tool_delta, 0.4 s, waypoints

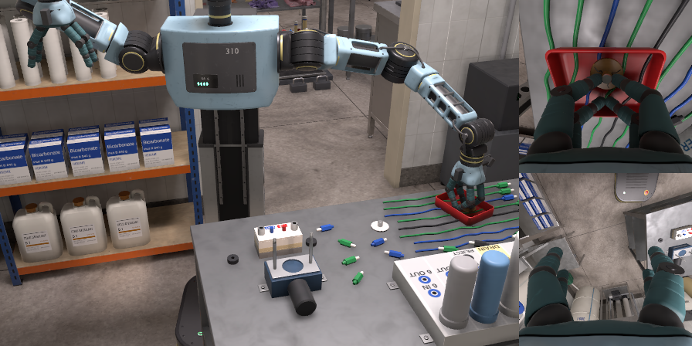R -456 418 1253, 0 100 0, 100 0 -4, 112, tips 19 -66 131, 19 66 131, -19 66 131, -19 -66 131. L 548 883 1331, 0 100 0, 50 0 -87, 10, tips 18 15 131, 19 -11 131, -19 -7 129, -19 7 129. Base. Camera 908, -1 50 87, 100 2 0

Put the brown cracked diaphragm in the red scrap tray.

R500500500500500500500r500500500 L500500501500500500512t500505500i500493500m500494500r500506500
